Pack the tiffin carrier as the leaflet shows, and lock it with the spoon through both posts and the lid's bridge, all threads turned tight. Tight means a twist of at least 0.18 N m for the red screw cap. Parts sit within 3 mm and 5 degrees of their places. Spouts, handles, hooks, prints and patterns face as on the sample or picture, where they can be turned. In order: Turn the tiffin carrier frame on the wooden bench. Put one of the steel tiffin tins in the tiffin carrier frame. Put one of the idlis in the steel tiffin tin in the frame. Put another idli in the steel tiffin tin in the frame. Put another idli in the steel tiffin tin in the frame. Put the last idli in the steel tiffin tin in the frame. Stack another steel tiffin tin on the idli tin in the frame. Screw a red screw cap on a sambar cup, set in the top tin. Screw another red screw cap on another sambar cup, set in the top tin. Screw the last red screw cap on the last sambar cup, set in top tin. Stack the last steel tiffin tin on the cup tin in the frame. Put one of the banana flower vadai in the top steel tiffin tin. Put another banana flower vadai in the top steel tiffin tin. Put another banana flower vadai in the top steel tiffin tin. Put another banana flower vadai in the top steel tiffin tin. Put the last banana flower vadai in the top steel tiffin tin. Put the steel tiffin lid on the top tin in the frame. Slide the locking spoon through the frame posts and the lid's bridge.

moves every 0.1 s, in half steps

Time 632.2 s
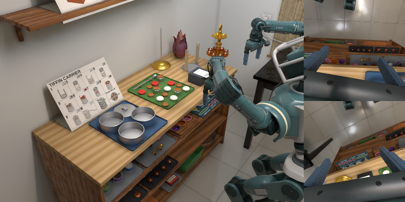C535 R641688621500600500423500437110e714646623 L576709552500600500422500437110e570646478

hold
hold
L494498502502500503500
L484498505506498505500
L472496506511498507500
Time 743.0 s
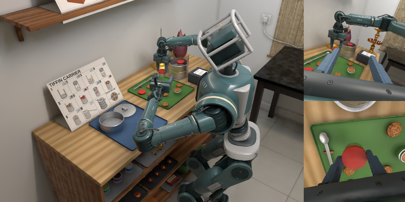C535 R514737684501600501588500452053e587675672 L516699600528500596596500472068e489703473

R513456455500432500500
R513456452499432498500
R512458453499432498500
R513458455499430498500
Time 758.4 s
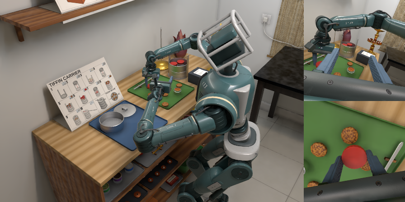C535 R495748654500600501402500518052e566674666 L516699600529500596596500471068e489703473

R604480498499442498500
R606484499499442498500
R606486499499442498500
R601486500500444497500
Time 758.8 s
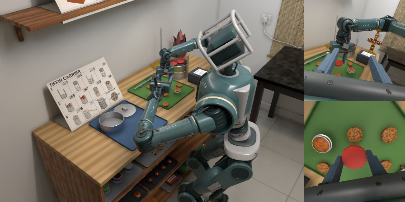C535 R520744653500600500404500471052e588675672 L516699600529500596596500471068e489703473

R596486499500446497500
R580488499499454498500
R557492499499468498500
R533496500500482500500
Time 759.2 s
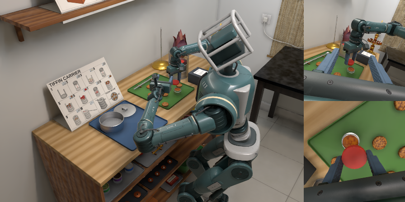C535 R535742653500600500417500444052e606680672 L516699600529500596596500471068e489703473

R513498500500492500500
R503500500
hold
hold
hold
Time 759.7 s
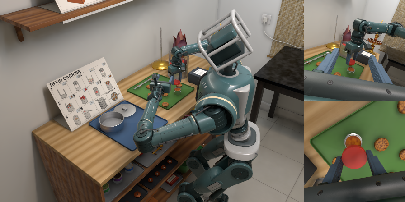C535 R536742653500600500418500442052e608681672 L516699600529500596596500471068e489703473

R507516492
R511532484
R512542483
R509542485
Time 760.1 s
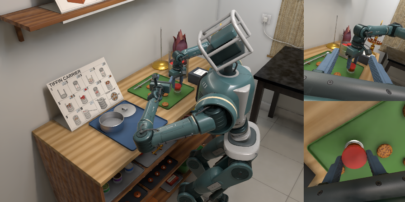C535 R538749650500600500418500442052e608681672 L516699600529500596596500471068e489703473

R507532492
R502522496
R500516500
R500514500502504499500
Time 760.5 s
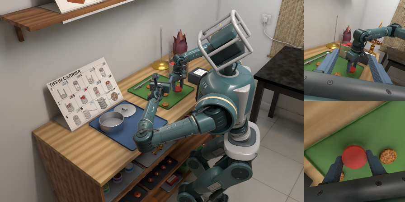C535 R538753649500600500418500443052e608682672 L516699600529500596596500471068e489703473

R500508500500524500500
R500508500500548500500
R500508500500576500500e499496498
R500508500500596500500e499494498
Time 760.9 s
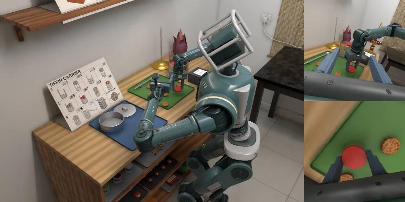C535 R538753649501600500402501481052e607682672 L516699600529500596596500471068e489703473

R500508500500604500500e500496500
R500508500500606500500
R500508500500608500500
R500508500500608500500
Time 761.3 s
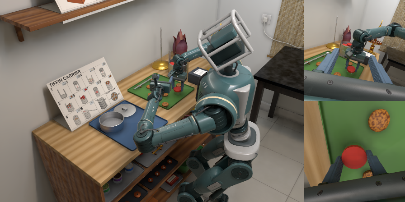C535 R538753649501600500416501555052e607682672 L516699600529500596596500471068e489703473

R500508500500606500500
R500508500500606500500
R500508500500606500500
R500508500501606502500
